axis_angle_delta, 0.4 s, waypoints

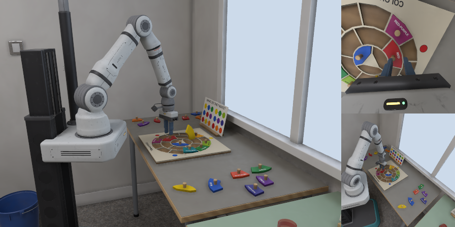R 372 305 53, 0 -1 -100, -66 75 0, 30. Base. Camera 482 -1238 575, -6 96 -26, 100 6 -2

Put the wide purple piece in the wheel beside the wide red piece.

position: -8.4 13.7 1.1; rotation: 0.01 0.02 1.00 16.8
base: 0.0 0.0 0.0
